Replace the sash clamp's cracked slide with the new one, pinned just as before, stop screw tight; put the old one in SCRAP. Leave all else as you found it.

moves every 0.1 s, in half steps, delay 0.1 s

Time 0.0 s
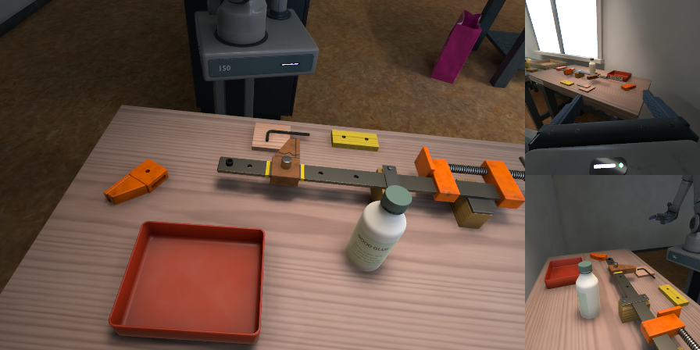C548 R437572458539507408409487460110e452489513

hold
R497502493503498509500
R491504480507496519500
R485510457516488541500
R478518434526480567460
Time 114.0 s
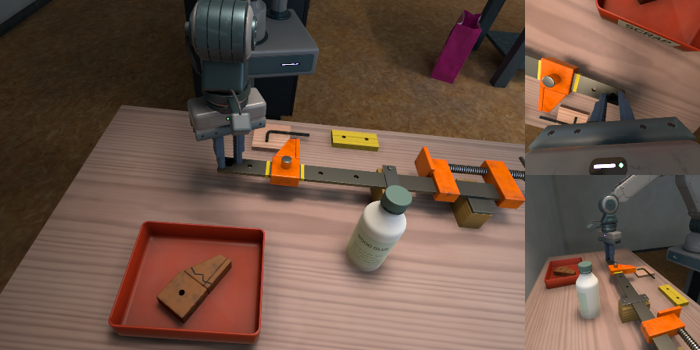C548 R492605351501600500407501464020e496506429

R502486502498492500500
R505476507496472501500
R510470514493450503494
R519472523491424505500
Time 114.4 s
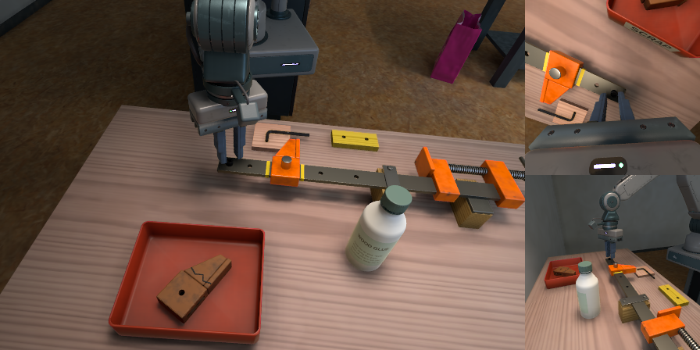C548 R493601352500600498415499447014e496503432

R526480530489404506500
R531488535489394508500
R532494538488390512500
R534500538489390517500
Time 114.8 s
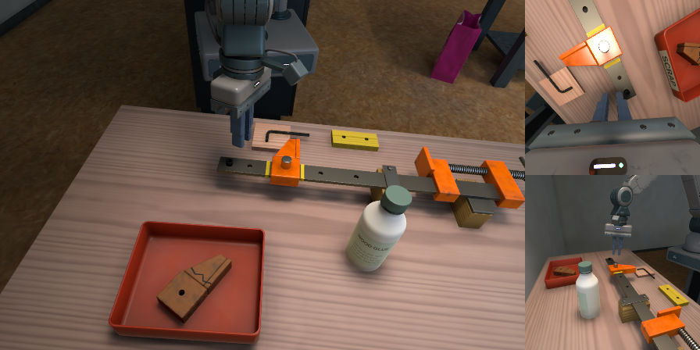C548 R499598359499599489473489404014e494495442

R534504538489392518500
R532506538489392518500e484478534
R532506538491392521500e485480532
R531506535490392525500e491484531
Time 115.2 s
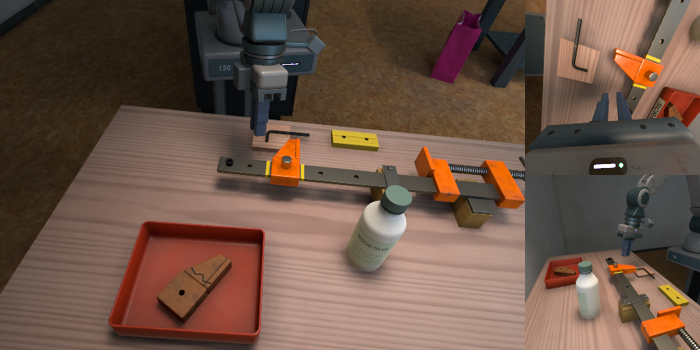C548 R506599367498598479550483415014e491490449

R533510536489394529500e498486528
R532510538489394531500
R532510538491396533500
R535512536492396535500
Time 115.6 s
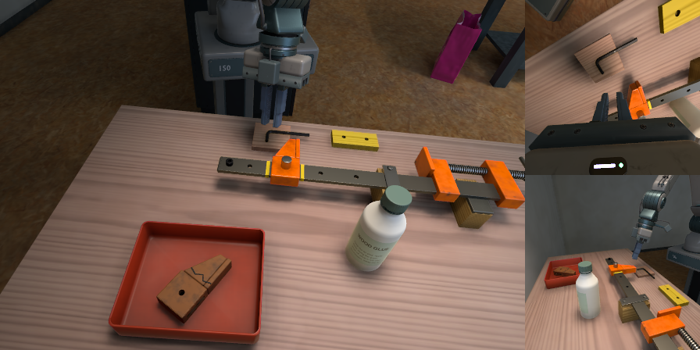C548 R512601374497595470594493467014e491488454

R535514534492396537500
R533516534491398541500
R531518533489400543500
R533520534491400545500
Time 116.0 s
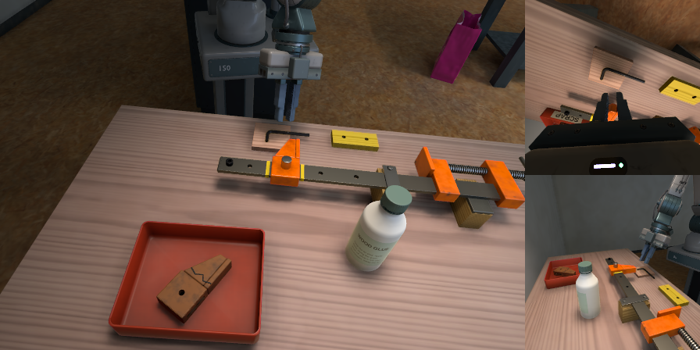C548 R520605382496592460585524547014e495486459

R531522531492402547500
R526526524492408547500e523504496
R523528518493418543500
R517524511495440532500
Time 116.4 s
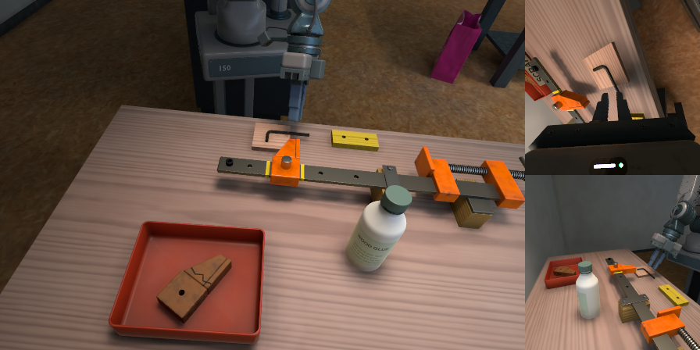C548 R525609387495588453534545582014e500486459

R510516504495462519500
R502508500496482510500
hold
hold
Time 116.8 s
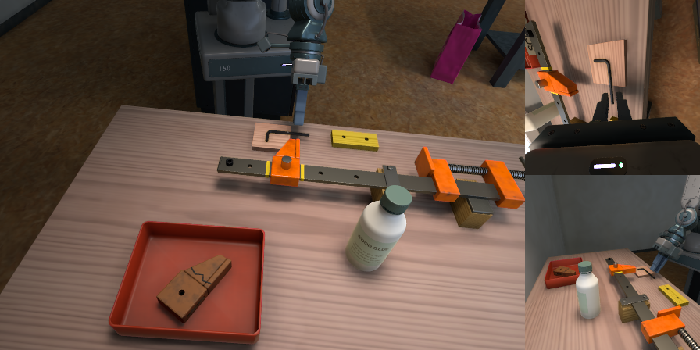C548 R527612388496586449507551586014e502487457

hold
R501508494
R500516488500502500500
R501522484
R501522484
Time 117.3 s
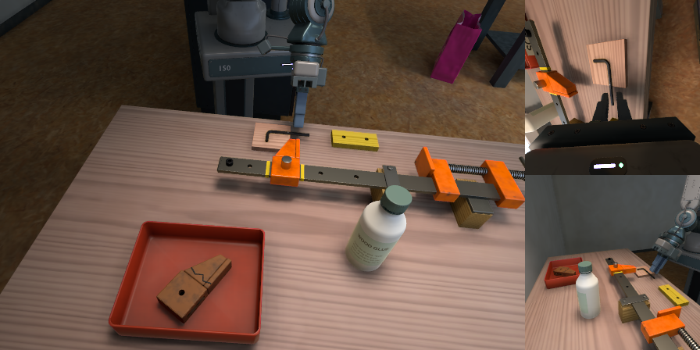C548 R527614386496586450508551586014e503489453

R500516488
R499512492500502500500
R499506496
R500504498500500500486
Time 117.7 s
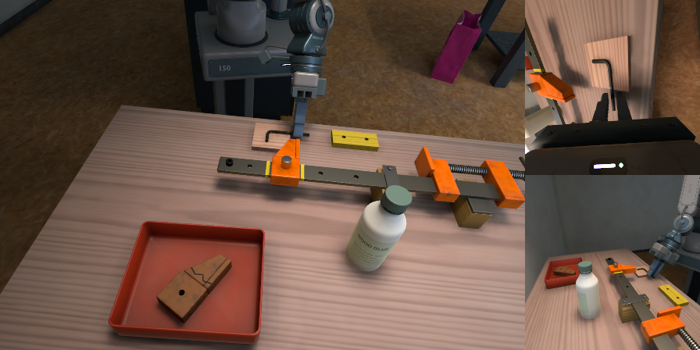C548 R527618384495586450508551586014e503491450

hold
hold
hold
R500498502
R498492502500498502500
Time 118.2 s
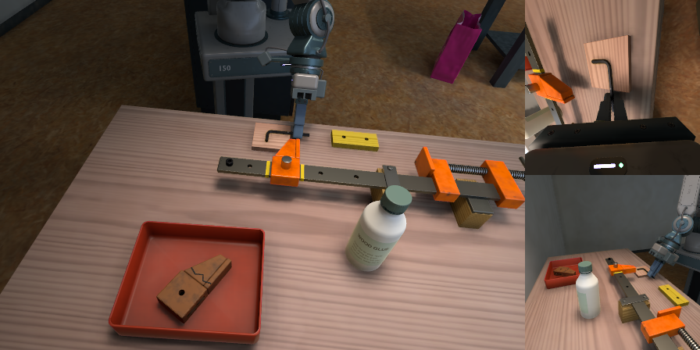C548 R527618384495586449508551586005e503491449

R496484499503496505500
R492478497508488511500
R490472496514478516500e478490513
R484470497519472519500
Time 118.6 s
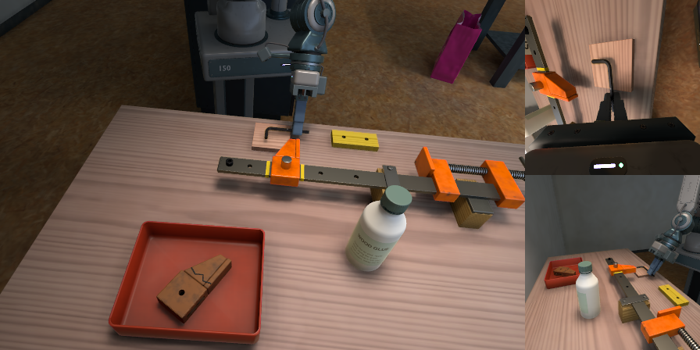C548 R526615384494587452503549587005e503490452

R479470495523464522500
R477474494525456522500
R473476492525454522500
R467476491527450523500
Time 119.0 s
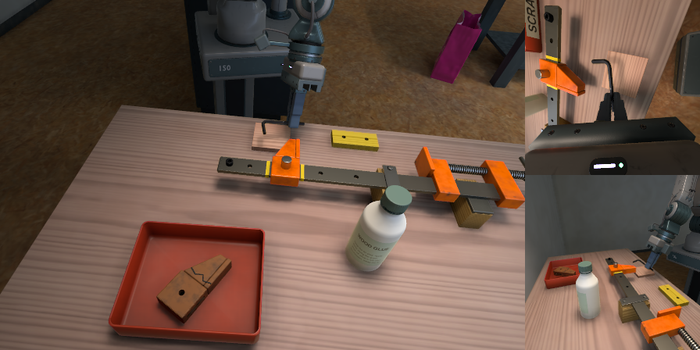C548 R521608383490593465470531590005e492489452

R460474485529436523500
R449472480530422525500
R438470472528412529500
R430470467523404534500
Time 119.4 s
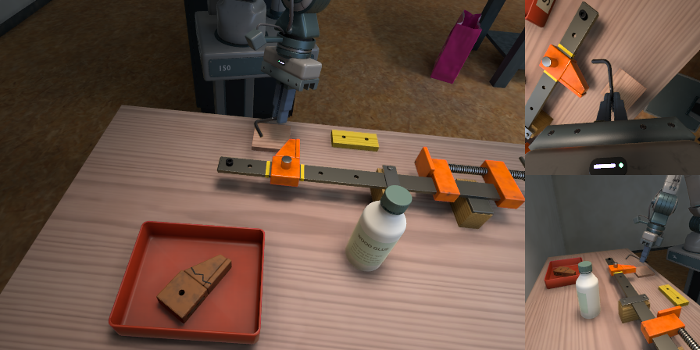C548 R512603379487597480428505569005e481492449

R425472464515402545500
R423474461507406558500
R425478460503416571500e513502492
R427482460499426583500e527506482
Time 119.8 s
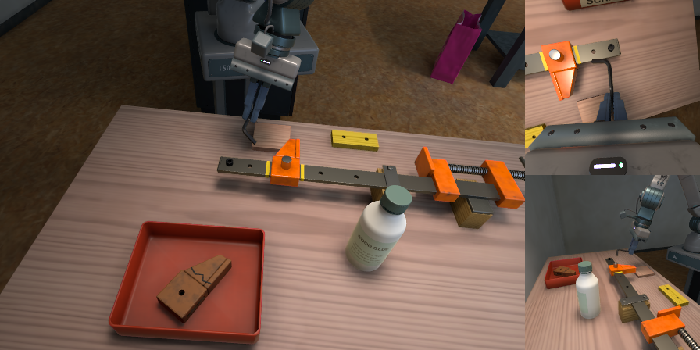C548 R497597371468591475405469508005e478493447

R435490465500440587500e536516467
R446496471500452587500
R465500478499466571500
R480504485498478550500
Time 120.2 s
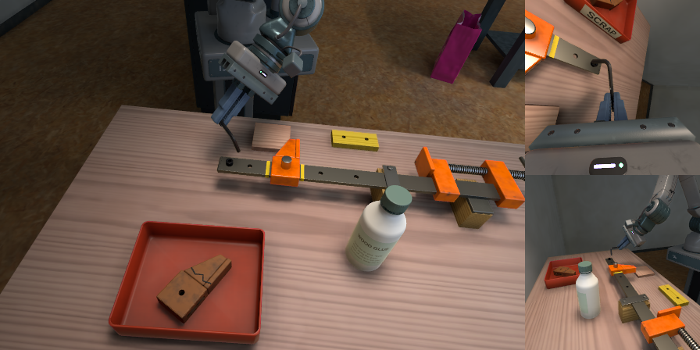C548 R484595364435562456443422475005e485497439

R493502495500490528500
R498502498
hold
hold
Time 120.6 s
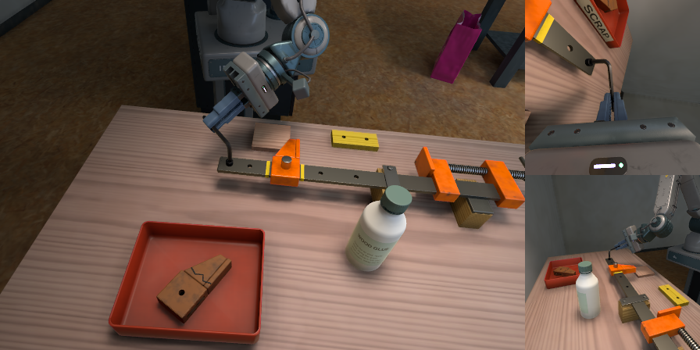C548 R482596363428550451459413472005e488499436

R498502500500494500500
R496506499500490500500
R494506501
R496504501
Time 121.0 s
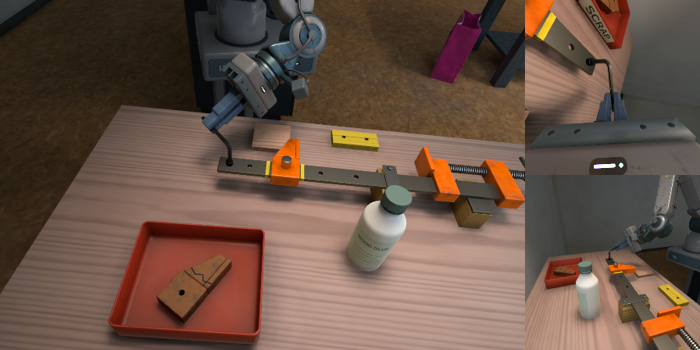C548 R481596363430550448460413470005e487499437

R498504500
R499502496
R501502496502500500500
R505502497
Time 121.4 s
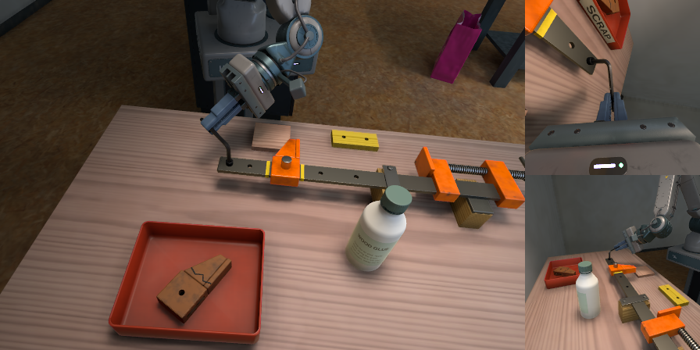C548 R481597362431550448460413471005e487499436

R506504503
R505504505
R499504506
R495504503
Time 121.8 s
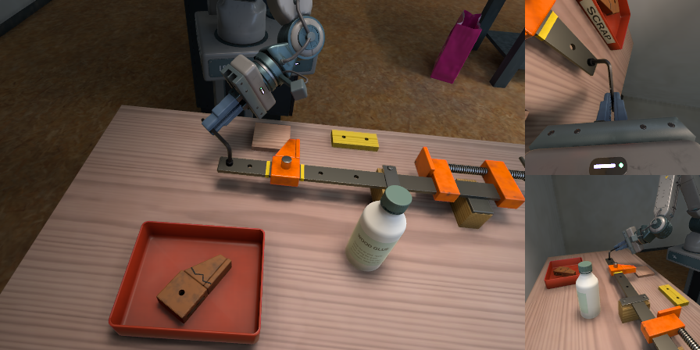C548 R482597363430549448460413471005e487499436

R496504501
R498504498
R502504500502504500500
R506500503502508500500
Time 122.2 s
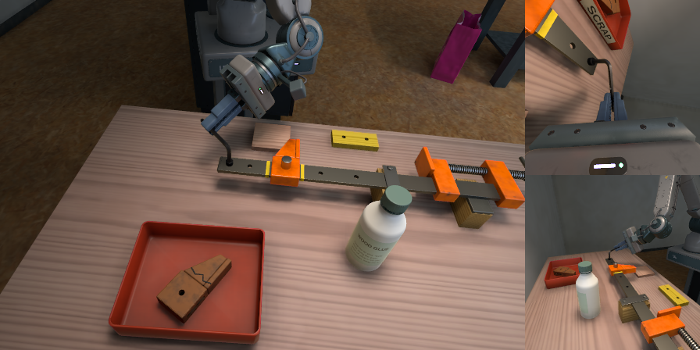C548 R481598363431550448460413470005e487500436

R507498505500510500500
R509500508500512500500
R507500507500512500500
R505500507500510500500
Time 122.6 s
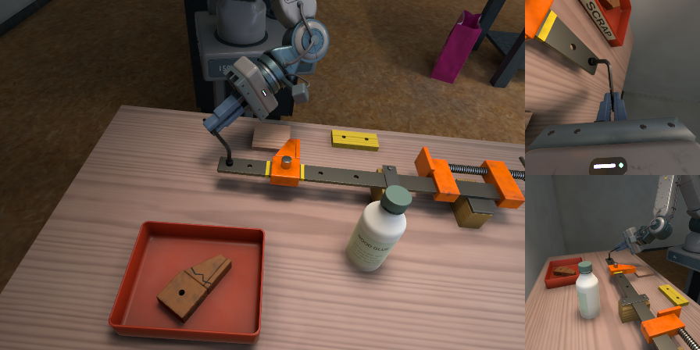C548 R482597363426550454458413473005e489501434

R503500505500510498500
R503500505500512498500
R505500505500512500500
R505500505500510500500
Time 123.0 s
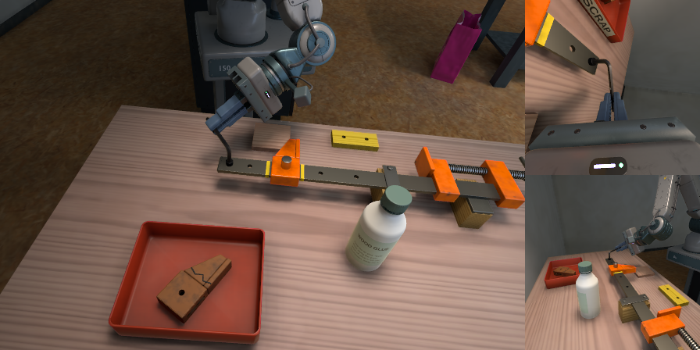C548 R483597364424550459456413476005e490502433

R505500505500508500500
hold
R502500502
Re492502497
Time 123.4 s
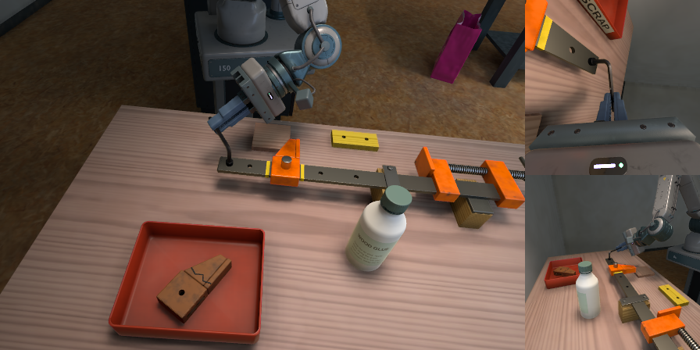C548 R484597364422550462456413477005e491503432

hold
hold
hold
R502502502500500500500
hold
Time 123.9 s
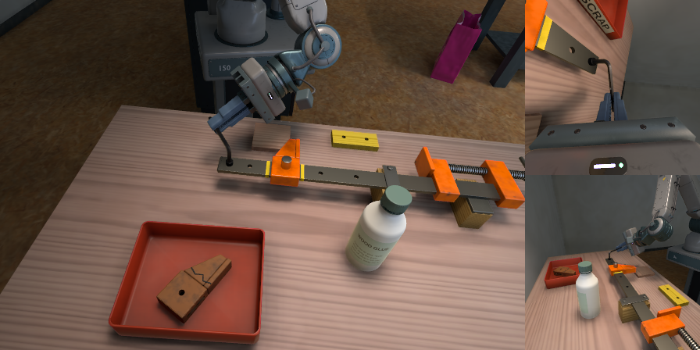C548 R484597364422550462456413477005e490503431

R504502503500504500500
R506502503502510498500
R507502505502514498500
R507502505500514500500
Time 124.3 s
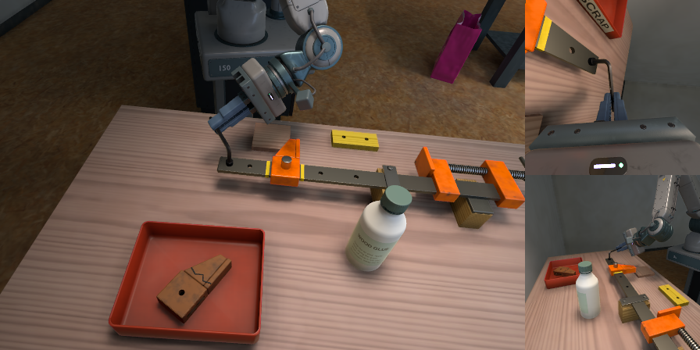C548 R484597365421550463455413479005e490504431

R507502505500514500500
R509502506500514498500
R510502504500514498500
R510502504500514500500
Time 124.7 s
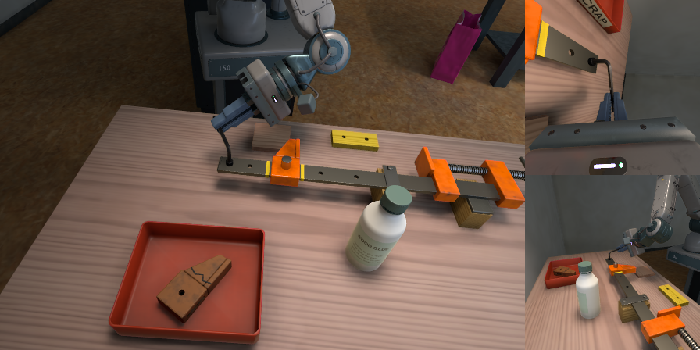C548 R485597365418550471453413483005e492506428

R510502504502514500500
R510502504500514498500
R510502504500512498500
R512502504500514498500
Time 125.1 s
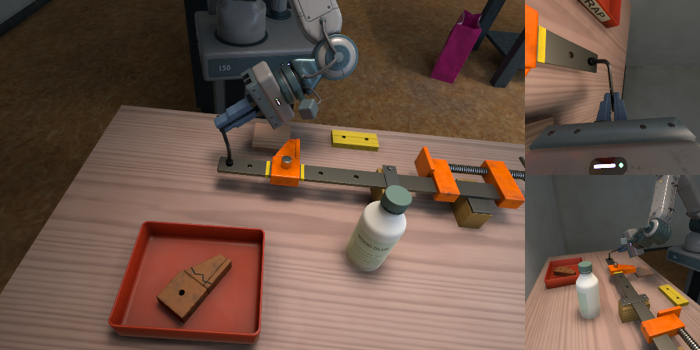C548 R486597366416549478453413486005e493508427

R514502504500514498500
R514500502498514498500
R516500503498514498500
R520500503496516497500
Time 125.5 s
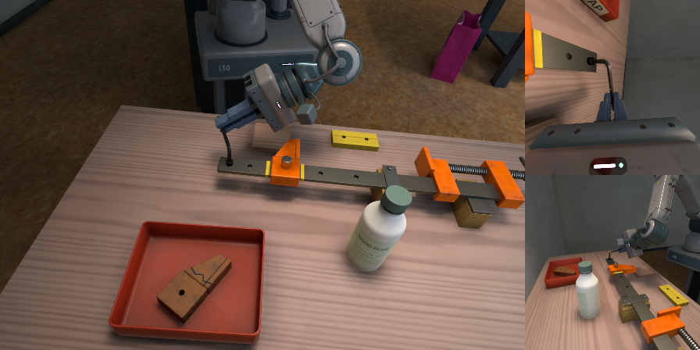C548 R486598366414549486452413489005e494511424

R522500503496516497500
R502498500500496500500 B500500500
hold
hold
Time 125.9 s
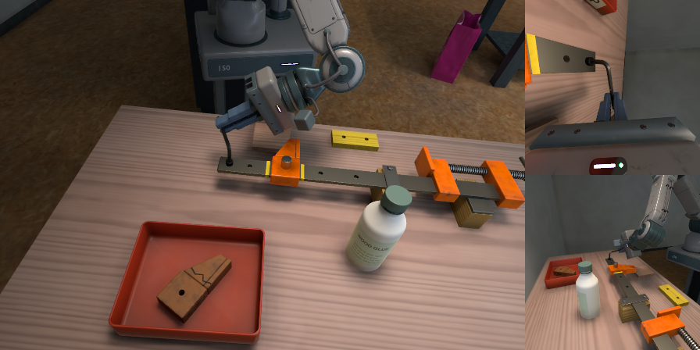C548 R486598366413549490452413490005e495512423

hold
hold
hold
R502498498498492500500
R498500498498486500500
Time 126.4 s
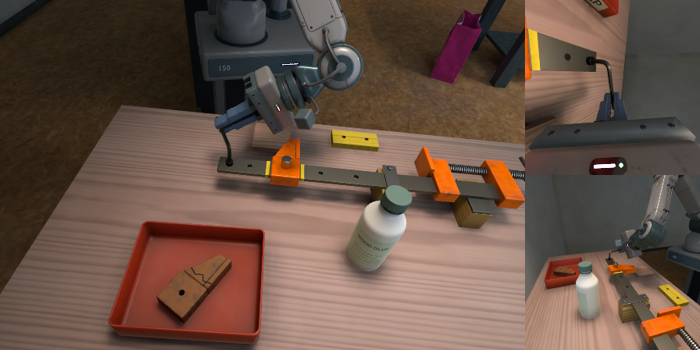C548 R486598366413549488452413489005e494511424

R498496498
R500492498498496498500
R508484501491502492500
R515478505479506482500
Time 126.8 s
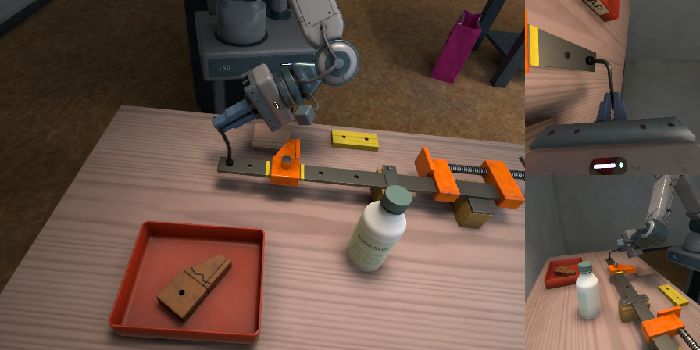C548 R485597366414549484453413487005e494509425

R528480515463518466500
R543488523447528451500
R560502530439536440500
R568514533436542431500e482454560
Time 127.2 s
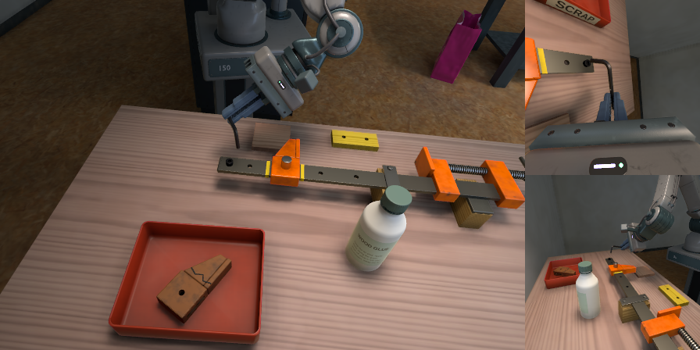C548 R491594369425562479435426514005e492501433

R572524534439550425500
R570528531445554424500
R572532532452556421500
R570534529458556420500
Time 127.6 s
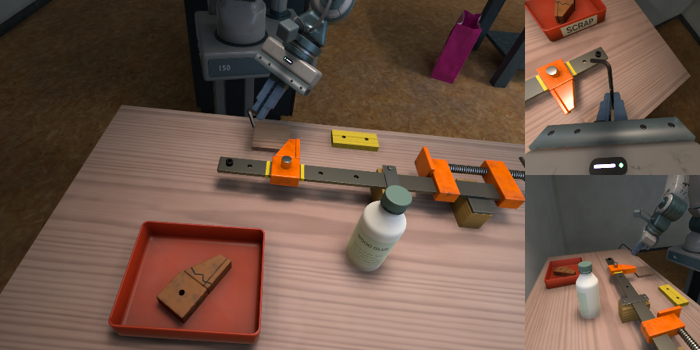C548 R507599376457584466425489566005e489491448

R560534528467554426500
R555532523475550431500
R546530519482544438500
R534526514488534449500
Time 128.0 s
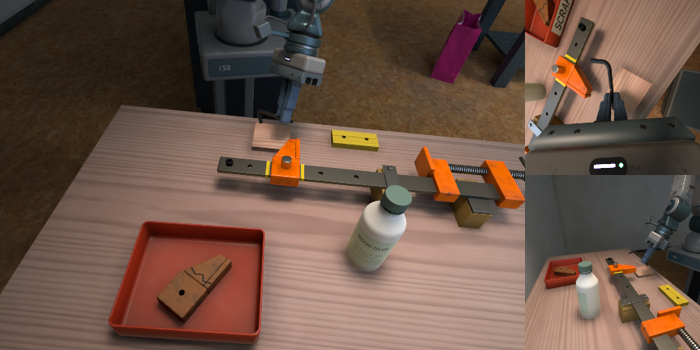C548 R518605381485589457457533584005e490488453

R525524510491528458500
R523522510492526460500e495504491
R521520509495524465500e475510482
R513520506497520469500
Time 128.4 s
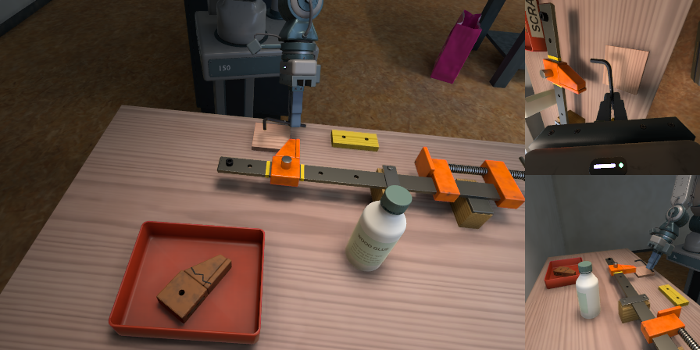C548 R525611384506587451493550587005e489489453

R510514502498514477500
hold
hold
hold
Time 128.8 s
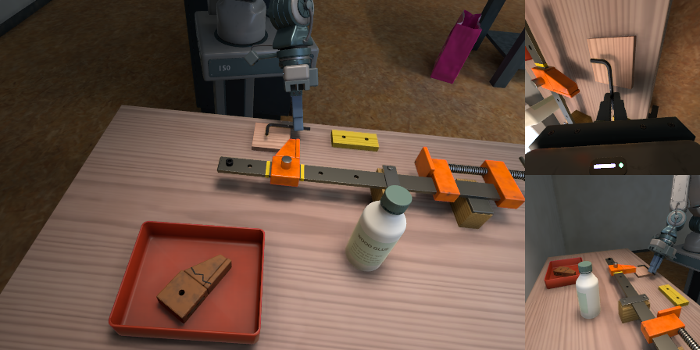C548 R527613385513585449507551586005e485490450

R500506498498500500500
R503512496
R503518496498498498500
R502518498
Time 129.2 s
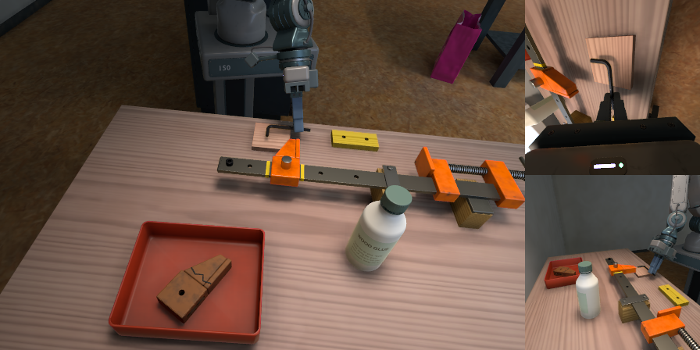C548 R527615384514585448507551586005e483492448

R500514500
R500506500500500500510
R500502500500500500509
hold
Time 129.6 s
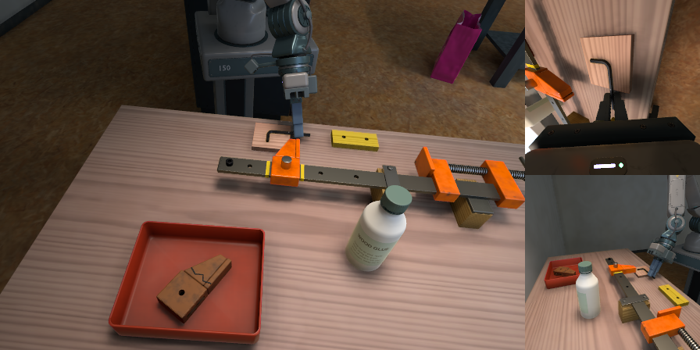C548 R528617384515584448506552585015e481494444

hold
R500500500
R499492504
R496480510500502502500
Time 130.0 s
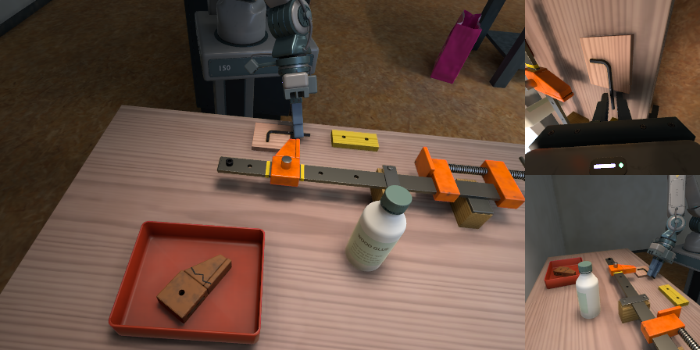C548 R528617384515584448507551585014e481494445

R495454519501504508500
R496432528502508512540
R502424527500508512540
R503430521500508512540
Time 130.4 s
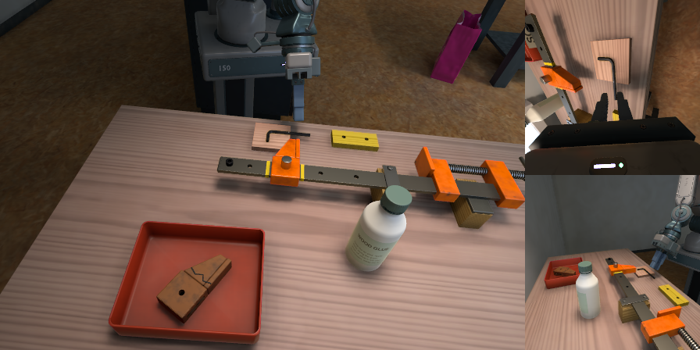C548 R527605389506585448507552585047e492484462

R501440518502508512540
R505450519504508511540
R505462517503506509524
R502478511501504506500
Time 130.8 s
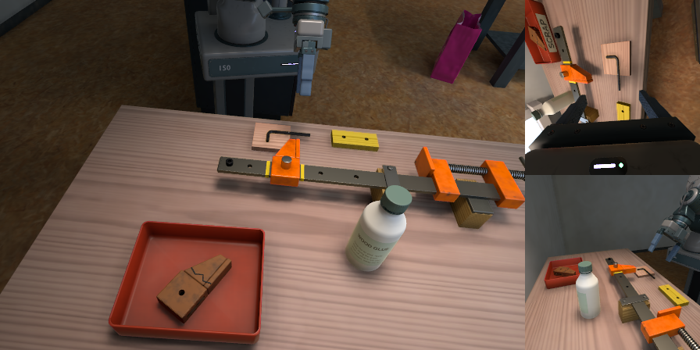C548 R528595392498586449507551586109e494481472

hold
hold
hold
R500500500
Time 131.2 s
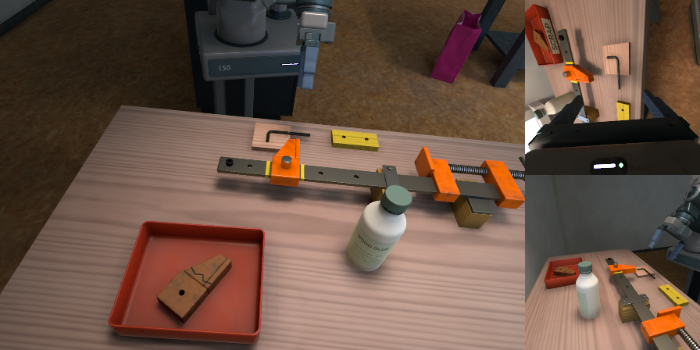C548 R528593393496586449507551586110e494481475

hold
hold
hold
hold
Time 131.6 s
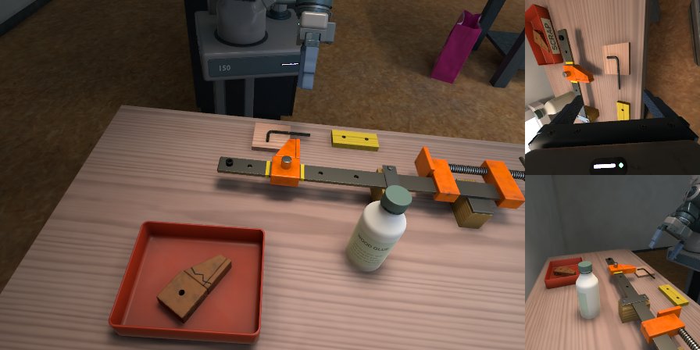C548 R528593393496586449507551586110e494481475

hold
hold
hold
hold
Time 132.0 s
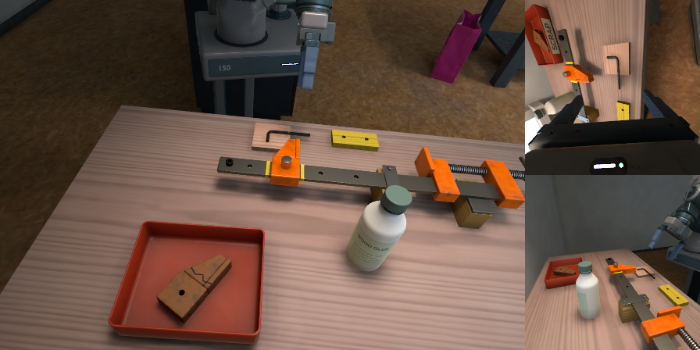C548 R528593393496586449507551586110e494481475

done
